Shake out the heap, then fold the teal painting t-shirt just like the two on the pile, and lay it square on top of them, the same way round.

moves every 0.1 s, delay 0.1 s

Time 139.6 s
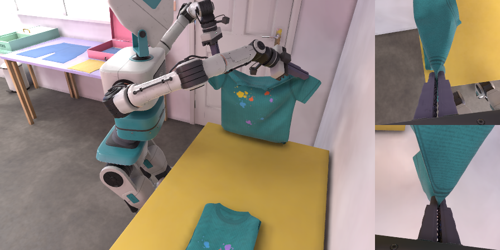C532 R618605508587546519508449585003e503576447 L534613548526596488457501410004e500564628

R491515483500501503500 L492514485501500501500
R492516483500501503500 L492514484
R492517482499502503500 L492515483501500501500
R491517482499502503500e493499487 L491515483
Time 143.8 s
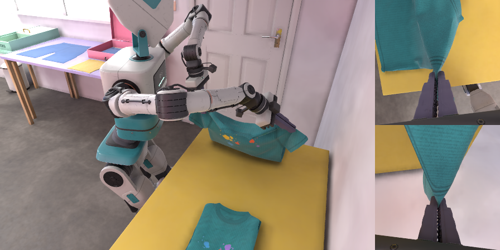C532 R599642468578562510525455586003e489586416 L516647511520598496457505410004e513560585

R501500503e501496503 L501500502 B500500495
R501500504 L501500502 B500500492
R502500506500499500500 L500500502500499500500 B500500490
R503500508500498500500 L500500504 B500500488
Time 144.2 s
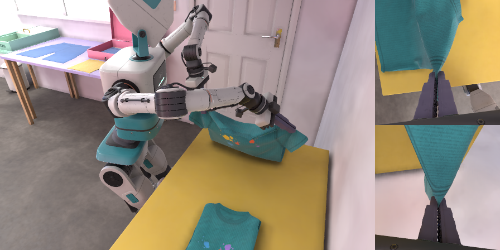C532 R599642467578562509526455585003e488585417 L516647510520598496457505410004e513560585

R504500510500498500500 L501500506500498500500 B500500486
R505500513500498500500 L502500507500497500500 B500500485
R506500516500497500500 L502500508500497500500 B500500483
R507500518500497500500 L502500509500497500500 B500500481
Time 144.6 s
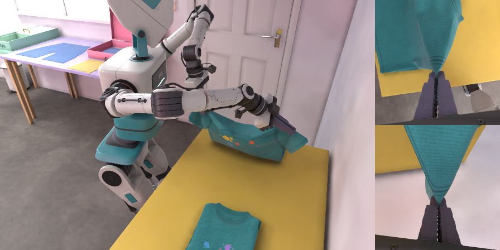C532 R598642465578562508527455585003e486585417 L516647509520598495456505410004e516560583

R507499518500497500500 L502500509500497500500 B500500480
R508499520500496500500 L503499510500497500500 B500500479
R509500522501496500500 L503499511500496500500 B500500478
R509500523501496500500 L503500511500496500500 B500500477
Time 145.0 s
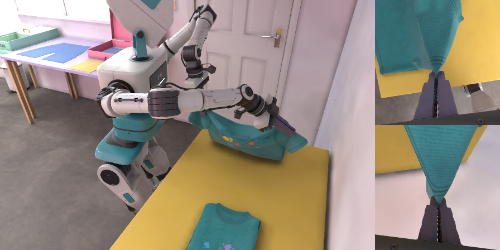C532 R597642463578562507528455585003e483585418 L515647508520598495454505411004e519560582

R509500524500496500500 L503500512501496500500 B500500477
R510500525500496500500 L503500513501496500500 B500500477
R510500526500496500500 L503500513500496500500 B500500477
R510500525500495499500e512499515 L503500513500495500500 B500500478
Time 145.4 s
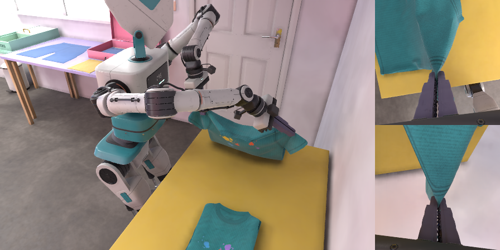C532 R597642462578562507529455584003e481586420 L515647508520598495454505412004e522560580

R510500525500495499500e512499515 L503500513500495500500 B500500479
R510499525500496500500e512502514 L503500513500496500500 B500500480
R510499524500496500500 L503500512500496500500 B500500481
R509500522500496500500 L503500511500496500500 B500500482
